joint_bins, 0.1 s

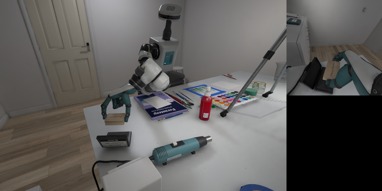R joints 65 28 65 -32 -106 102, 571 -597 836, 27 -32 -91, -60 -79 10, 66, tips 16 6 124, 24 86 126, 6 88 125, -10 43 55, -22 42 50. Torso joints 140. Camera 1019 -703 1108, -82 42 -39, 47 88 -4

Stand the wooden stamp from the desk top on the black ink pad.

127 128 125 129 131 131 136 128 128 128 128 128 128 128 128 128 128 128 128 128 128 128 128
